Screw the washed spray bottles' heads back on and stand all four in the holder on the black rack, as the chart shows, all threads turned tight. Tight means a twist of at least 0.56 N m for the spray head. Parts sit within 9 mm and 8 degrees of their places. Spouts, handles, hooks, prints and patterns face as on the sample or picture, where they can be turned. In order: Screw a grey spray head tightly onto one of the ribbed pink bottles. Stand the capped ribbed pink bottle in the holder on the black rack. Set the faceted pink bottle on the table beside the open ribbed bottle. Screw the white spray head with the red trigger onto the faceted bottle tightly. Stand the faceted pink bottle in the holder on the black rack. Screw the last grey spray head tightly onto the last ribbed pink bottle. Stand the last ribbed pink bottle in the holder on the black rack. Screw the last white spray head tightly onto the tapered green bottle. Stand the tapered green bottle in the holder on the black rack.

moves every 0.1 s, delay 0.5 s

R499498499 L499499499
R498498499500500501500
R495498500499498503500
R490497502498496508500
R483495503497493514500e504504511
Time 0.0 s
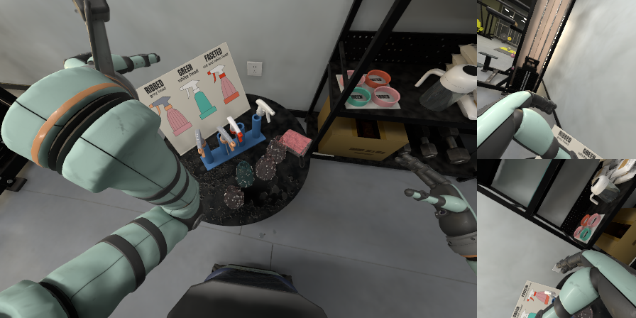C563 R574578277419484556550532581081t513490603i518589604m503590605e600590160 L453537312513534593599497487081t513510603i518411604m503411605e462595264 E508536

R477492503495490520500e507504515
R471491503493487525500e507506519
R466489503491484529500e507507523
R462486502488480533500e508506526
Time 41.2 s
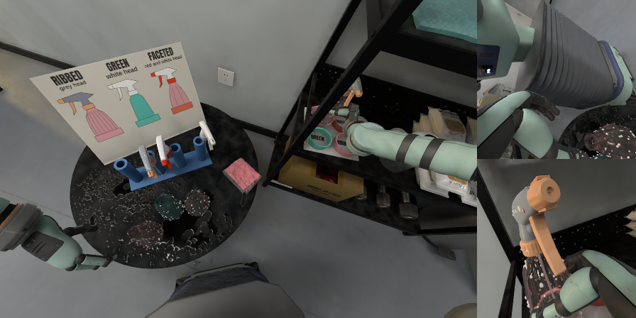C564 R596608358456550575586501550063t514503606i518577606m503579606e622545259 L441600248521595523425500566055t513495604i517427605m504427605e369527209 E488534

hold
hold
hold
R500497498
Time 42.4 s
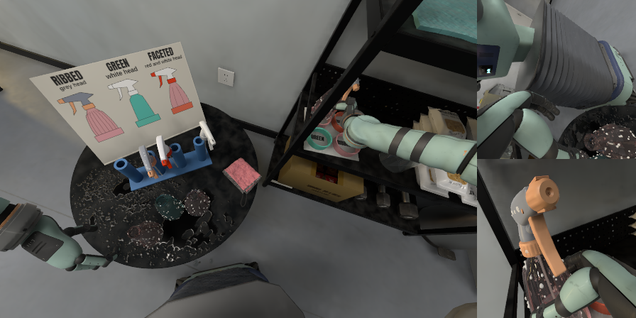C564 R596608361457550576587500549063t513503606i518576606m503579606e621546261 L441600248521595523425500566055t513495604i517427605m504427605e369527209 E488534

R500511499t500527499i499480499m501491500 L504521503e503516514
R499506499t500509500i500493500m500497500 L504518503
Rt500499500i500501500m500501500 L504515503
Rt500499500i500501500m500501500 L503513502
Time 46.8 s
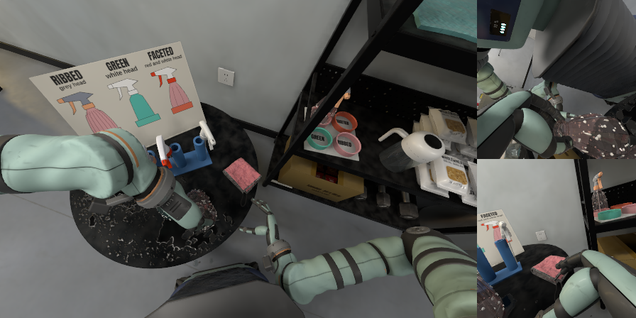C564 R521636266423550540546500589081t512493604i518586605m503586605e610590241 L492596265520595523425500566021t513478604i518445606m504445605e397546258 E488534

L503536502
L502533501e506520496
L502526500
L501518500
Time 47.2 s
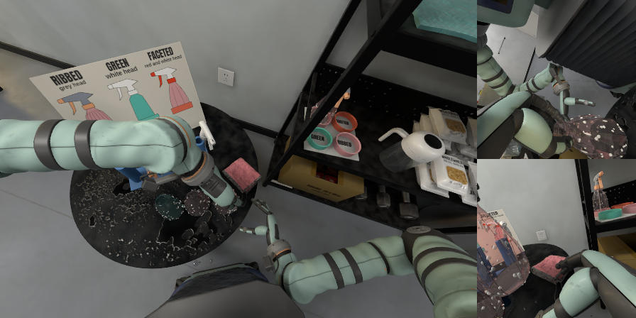C564 R521636266423550540546500589081t512493604i518586605m503586605e610590241 L503602272520595523425500566020t513478604i518445605m504446605e407550264 E488534

L500512499t501493499i500505499m500502499
Lt500499500i500501500m500501500
Lt500501500i500499500m500499500
Lt500501500i500498500m500498500
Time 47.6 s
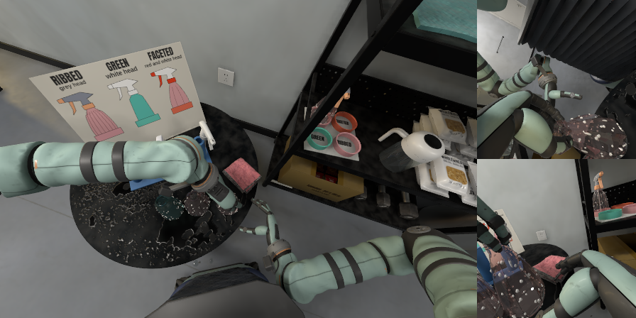C564 R521636266423550540546500589081t512493604i518586605m503586605e610590241 L505619274520595523425500566021t513478604i518445605m504446605e411562262 E488534

Lt500502500i500498500m500497500
Lt500502500i500497500m500497500
Lt500507500i500491500m500491500
Lt500512500i500487500m500486500
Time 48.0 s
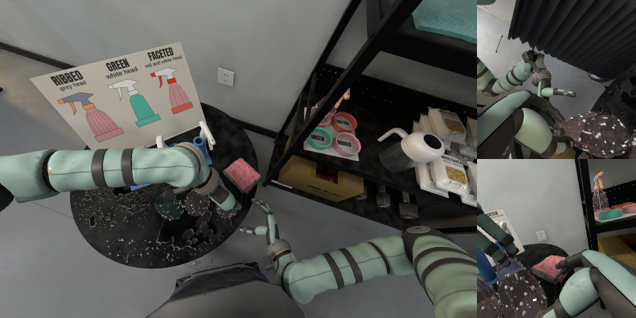C564 R521637266423550540546500589081t512493604i518586605m503586605e610590242 L505622274520595523425500566023t513480605i518444606m504445605e412564262 E488534

Lt500511500i500488500m500487500
hold
hold
hold
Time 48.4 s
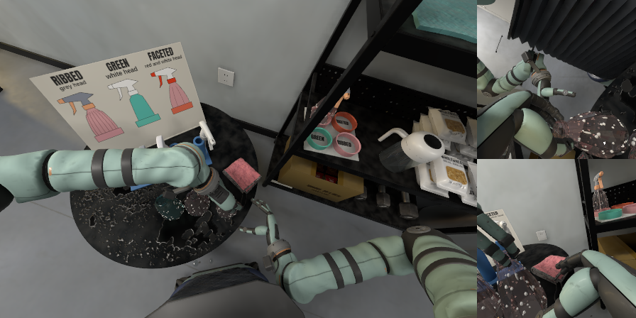C564 R521637266423550540546500589081t512493604i518586605m503586605e610590242 L505622274520595523425500566028t513482605i518441606m504442605e412564262 E488534

hold
hold
hold
hold
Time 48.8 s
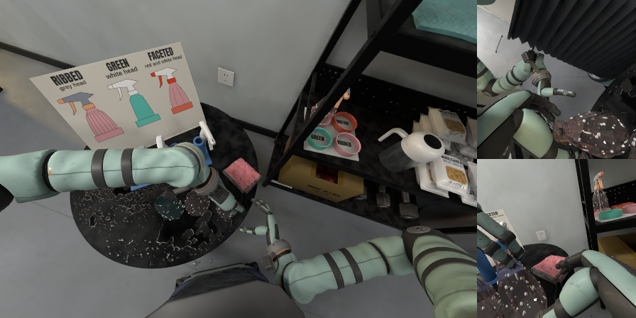C564 R521637266423550540546500589081t512493604i518586605m503586605e610590242 L505622274520595523425500566053t513493605i518428606m504428605e412564262 E488534

hold
hold
hold
hold
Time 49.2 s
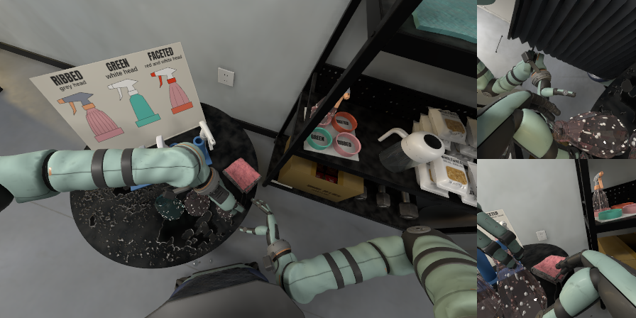C564 R521637266423550540546500589081t512493604i518586605m503586605e610590242 L505622274520595523425500566053t513494605i518428606m504428605e412564262 E488534

L499495499
L499486499
L500474499
L500463500
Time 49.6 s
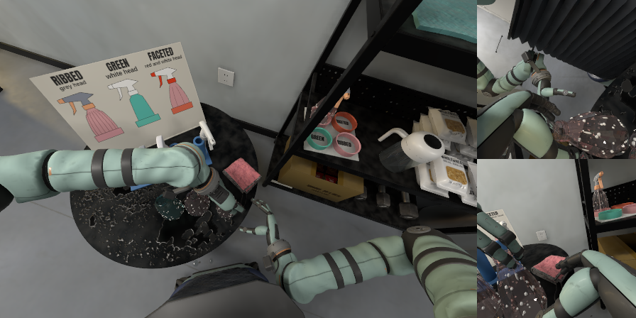C564 R521637266423550540546500589081t512493604i518586605m503586605e610590242 L505622274520595523425500566053t513494605i518428606m504428605e412564262 E488534

L498458501500499500500
L493458504500498500500
L484465509500495500500
L473478517500491501500
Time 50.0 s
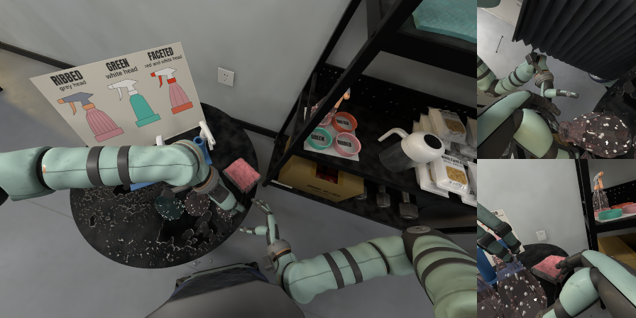C564 R521636266423550540546500589081t512493604i518586605m503586605e610590241 L505618274520595523425500566053t513494605i518428606m504428605e411563262 E488534

L465487524500487501500
L461491527501486501500
L460493527501486501500
L460494527501486500500
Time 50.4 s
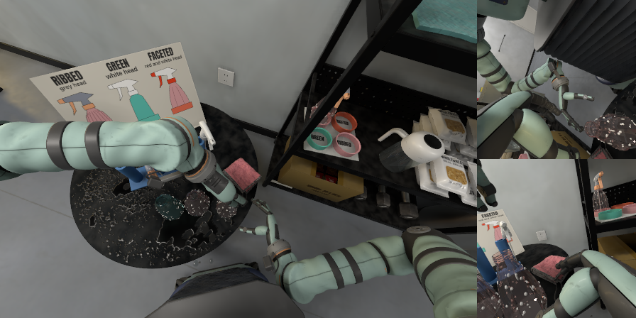C564 R521637266423550540546500589081t512493604i518586605m503586605e610590242 L501599276519595525422500563053t513494605i518428606m504428605e406549263 E488534

L459497527501486500500e481493483
L459500527500486500500
L461501526501487500500
L464501524501487500500
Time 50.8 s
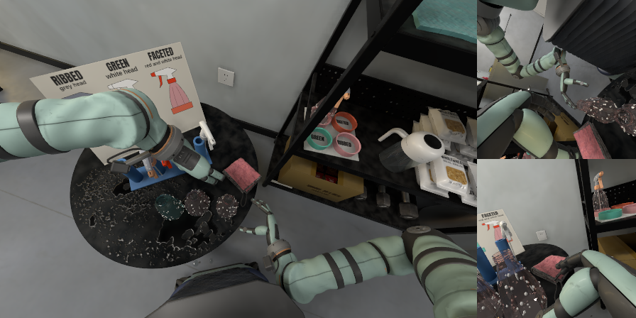C564 R521636266423550540546500589081t512493604i518586605m503586605e610590242 L484595288513595528411498545053t513494605i518428606m504428605e395545256 E488534

L469501521501489500500
L476500516501492500500
L485500509501495500500
L494499503
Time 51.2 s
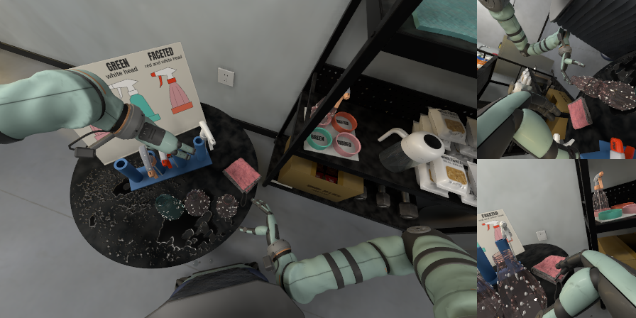C564 R521636266423550540546500589081t512493604i518586605m503586605e610590242 L466595301507595531403499526053t513494605i518428606m504428605e387542248 E488534

hold
hold
hold
hold
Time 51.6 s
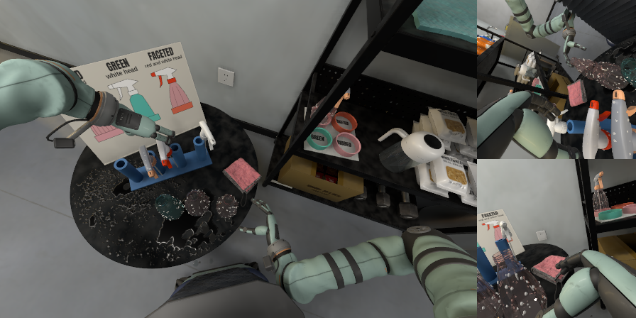C564 R521636266423550540546500589081t512493604i518586605m503586605e610590242 L455596308503595532401499513053t513494605i518428606m504428605e384543245 E488534

Le502507502
Le503524499
L501499499e505539497
Le509545497
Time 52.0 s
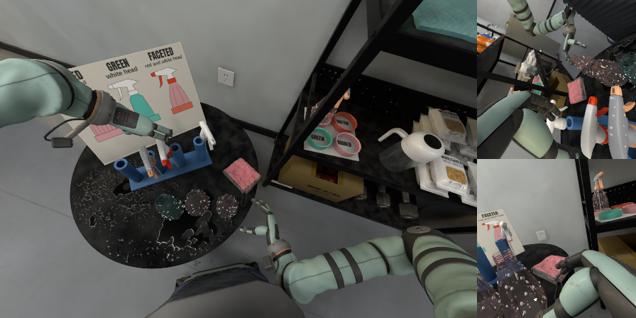C564 R521636266423550540546500589081t512493604i518586605m503586605e610590242 L455596308503594533401499513053t513494605i518428606m504428605e384543245 E488534

Le514547497
Le519547497
Le524546498
L500498500e530545499
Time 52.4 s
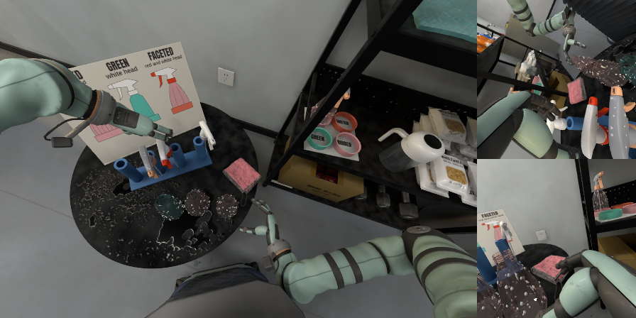C564 R521636266423550540546500589081t512493604i518586605m503586605e610590242 L455596308503594533401499513054t513494605i518428606m504428605e384547244 E488534

Le536543501
Le541540502
Le545534503
Le548528504
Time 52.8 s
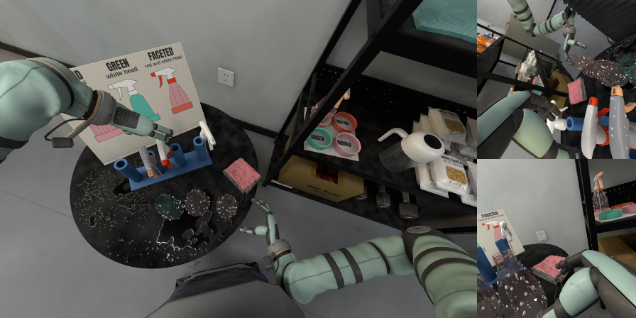C564 R521636266423550540546500589081t512493604i518586605m503586605e610590242 L455596308503594533401499513054t513494605i518428606m504428605e392572242 E488534

Le550522505
Le547516506
Le530507505
hold
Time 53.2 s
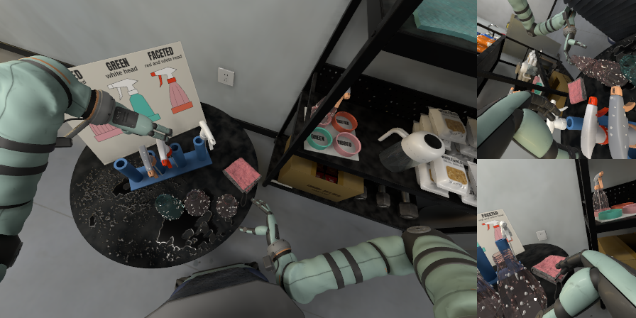C564 R521636266423550540546500589081t512493604i518586605m503586605e610590241 L455596308504595532401500513054t513494605i518428606m504428605e408589241 E488534

hold
hold
L500498499
R496499502 L500502500496502500500
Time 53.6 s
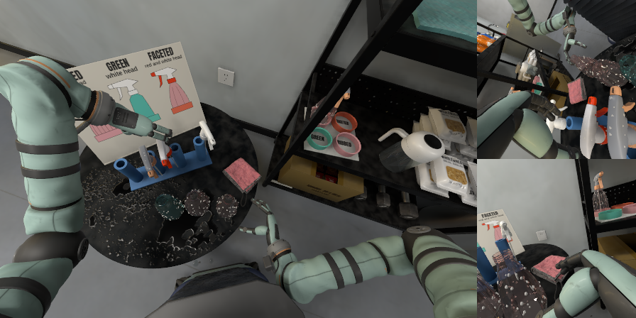C564 R521636266423550540546500589081t512493604i518586605m503586605e610590241 L455596308504595532401500512054t513494605i518428606m504428605e426596242 E488534

R488501506 L499509503488506500500e483485511
R481503509 L498517504483507500500e480480514
R476505512 L498524504484507500500e488483513
R476504512 L499527503489506500500
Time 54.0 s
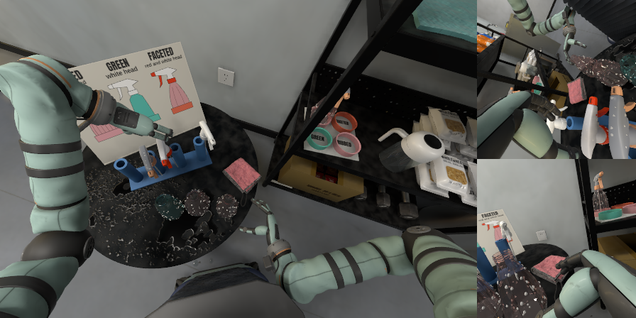C564 R521636266423550540546500589081t512493604i518586605m503586605e610590242 L455596308503594533401499513054t513494605i518428606m504428605e426596243 E488534

R479502509e481507513 L500526502496504500500
R483501508t500507501i500496500m500495500e483505512 L501523501500505501500
R485501507e486505508 L502519500501507501500
R489500505499500500500t500506500i500496500m500495500e490503505 L501516500501508501500t500495500i500504500m500505500
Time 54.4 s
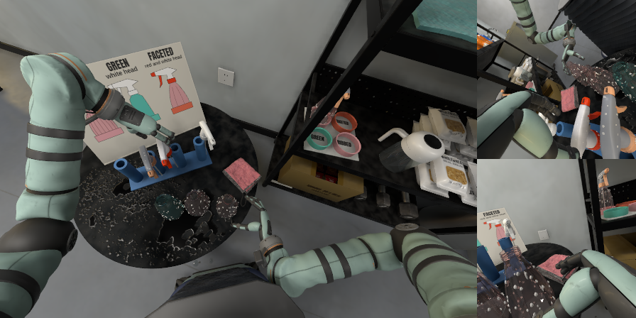C564 R513638270423550540546500589081t512493604i518586605m503586605e604594244 L455604310505599511403502522054t513494605i518428606m504428605e419589248 E488534

Rt500504500i500496500m500495500 L501514500501509501500
Rt500504500i500495500m500495500 L500510500501508501500t500495500i500504500m500505500
Rt500501500m500501500 Lt500496500i500504500m500505500
Ri500496500m500501500 Lt500496500i500505500m500505500
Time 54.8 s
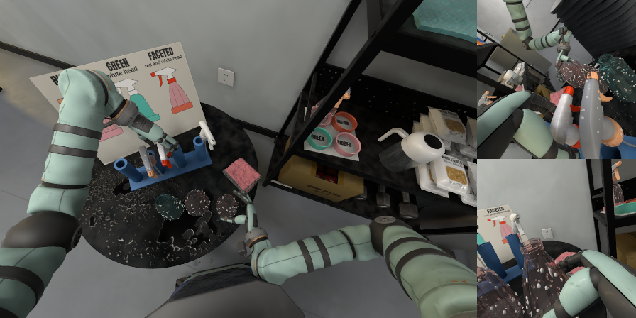C564 R506640274423550540546500589075t513496604i518583606m503584605e598597247 L455614310505600506404503529054t513494605i518428606m504428605e422590248 E488534

Ri500501500m500499500 Lt500496500i500505500m500505500
Rt500512501i500494501m500495500 L500498499t500496500i500506500m500505500
Rt501523500i499487501m500492500 Lt500496500i500506500m500505500
Rt502530497i499481499m500489499 Lt500496500i500506500m500505500
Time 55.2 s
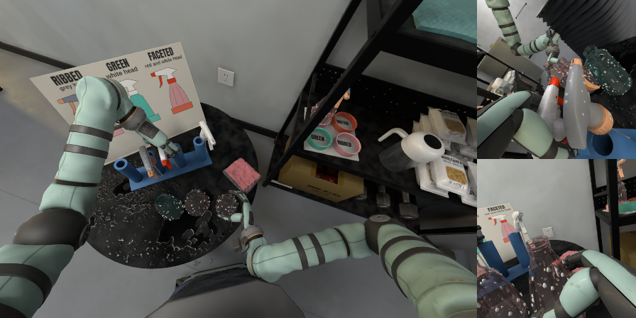C564 R504640275423550539546500589067t513500604i518578605m503580605e595598248 L455621311505600507409502540043t513489605i518433606m504434605e426590249 E488534

Lt499500500m500505500
Lt500495499i500505499m500501500
R499499499500502500500 L500493499t501483496i499510497m500503498
R499498499500507500500t501526497 L500484498499500501500t502473492i499515495m500506497e489491506
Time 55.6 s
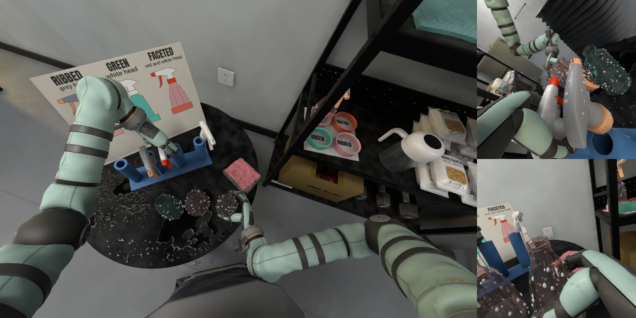C564 R504640275423550539546501589064t513502605i518576606m504580605e595598248 L455621311505600507408502540032t513484605i518439606m504440605e426590249 E488534

R500498499500512500500 L499474498497500502500t503472491i499517494m500508497e483484509
R499499498500518500500 L498465498496500502500t503473491i499518494m500510497
R499499498500519500500 L499459498496499502500
R499498498500515499500 L499458497497498502500
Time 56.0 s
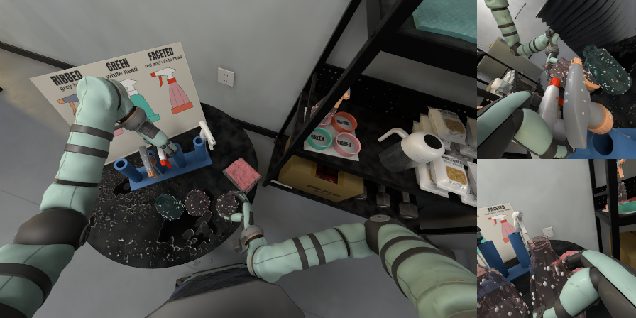C564 R504640275423550540547501588060t513505605i518575606m503579605e595598248 L455620311505600507408502540029t513483604i518442606m504442605e425590250 E488534

R500499499500509500500 L499458498498496501500
R500499499 L499458498499493500500
R500499499500501500500 L502461497499492500500e492484505
L507466494499492500500
